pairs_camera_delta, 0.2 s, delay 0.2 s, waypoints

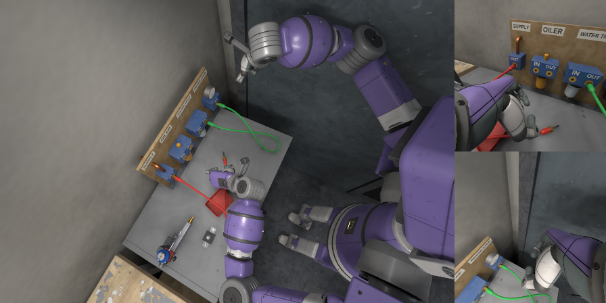R 47 -240 712, -33 42 84, 38 -76 53, 12, tips 18 28 106, 17 66 108, 7 44 74, -10 40 66. L -23 63 881, 6 -28 96, 98 -17 -11, 12, tips 18 -28 106, 17 -66 108, 7 -44 74, -10 -40 66. Base. Camera 971, -9 -34 -94

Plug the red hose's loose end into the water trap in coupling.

R: position x=+15 y=+3 z=-16 rotation rx=-5.9 ry=-3.1 rz=+1.5 thumb thumb_x=+0 thumb_y=+0 thumb_z=+0 index index_x=+0 index_y=+0 index_z=+0 middle middle_x=+0 middle_y=+0 middle_z=+0 ring ring_x=+0 ring_y=+0 ring_z=-1 | L: position x=+14 y=+24 z=+78 rotation rx=-1.2 ry=-3.0 rz=+4.3 grip=+1 thumb thumb_x=+0 thumb_y=+1 thumb_z=+0 index index_x=+0 index_y=+0 index_z=+0 middle middle_x=+0 middle_y=+0 middle_z=+0 ring ring_x=+0 ring_y=+0 ring_z=+0 | base forward=+0 left=+0 turn_left=+0.0
